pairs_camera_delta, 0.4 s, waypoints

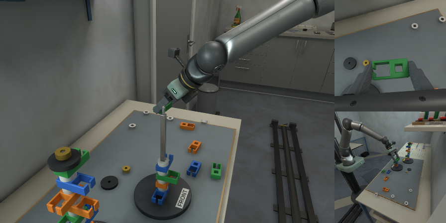R -11 -20 749, -55 52 65, 53 -39 75, 61. Base. Camera 566, 2 -89 -46

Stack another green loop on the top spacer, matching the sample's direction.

position x=-17 y=-29 z=-159 rotation rx=+0.2 ry=-8.2 rz=-4.5 grip=-10 | base forward=+0 left=+0 turn_left=+0.0
